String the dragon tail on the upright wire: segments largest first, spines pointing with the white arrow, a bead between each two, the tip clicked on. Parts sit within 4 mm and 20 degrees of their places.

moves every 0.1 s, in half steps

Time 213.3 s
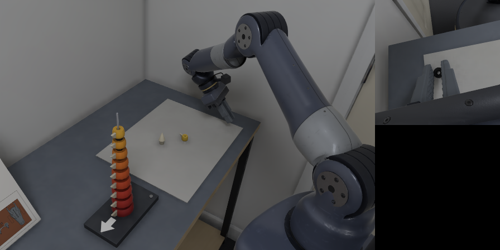C537 R554657470560575473458500409014e549565425

R483414473500512500500
R468414454500528500500
R454422439498542501500
R446432430498552501500
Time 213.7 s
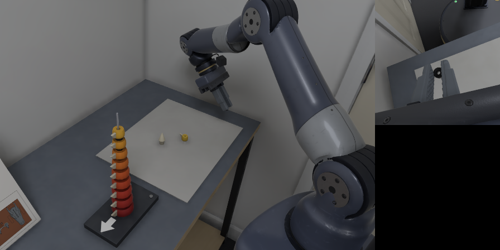C537 R545639460551576460438500421014e550554419

R446442425500556500500
R444446422500558500500
R440450420498558501500
R439452423498558501500
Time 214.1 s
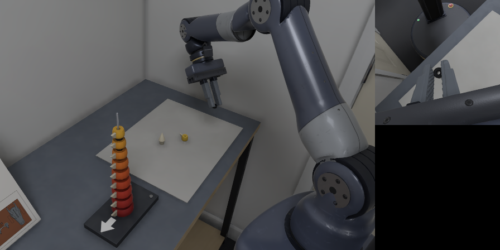C537 R532628443530576442411500454014e551545412

R439452423498560501500
R438452421498560501500
R437452419498560501500
R436452422500560500500
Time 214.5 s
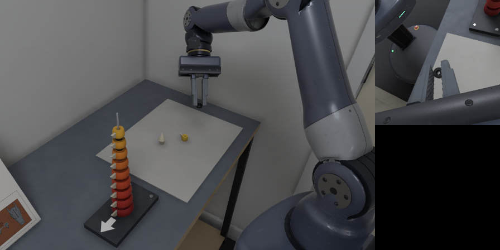C537 R518618427502576435400500497014e555534402

R437454424500558500500
R437452424501558502500
R439452425499558503500
R440454424498560501500
